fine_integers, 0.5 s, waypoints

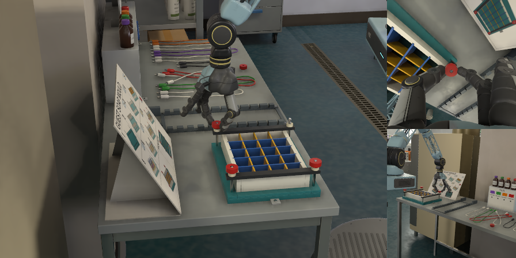R 654 264 987, 4 -2 -100, 80 -60 5, 25, tips 0 -26 176, 30 107 171, 0 23 178, -30 97 176. Base. Camera 571 1829 1736, 9 -89 -44, -100 -9 -2
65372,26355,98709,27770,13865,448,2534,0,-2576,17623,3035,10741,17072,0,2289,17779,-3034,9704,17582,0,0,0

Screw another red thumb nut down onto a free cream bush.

65390,26156,98509,30937,-1739,108,1115,0,-1008,17100,3034,10767,17056,0,137,16975,-3034,9667,17599,5,3,-3
